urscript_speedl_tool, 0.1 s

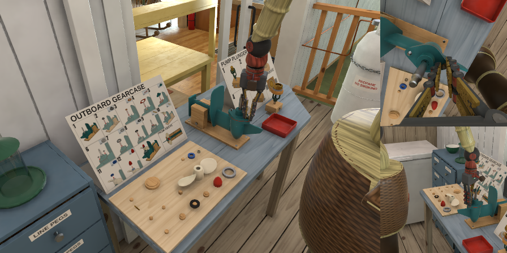R 228 603 896, 0 100 -1, 95 0 -30, 11. Base. Camera 764, 0 60 80, 100 0 0

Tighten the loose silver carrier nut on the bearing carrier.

speedl(in_tool([0.000, 0.000, 0.000, 0.01, 0.00, 1.84]), a=5)
rq_move(254)
set_base([0.000, 0.000, 0.00])
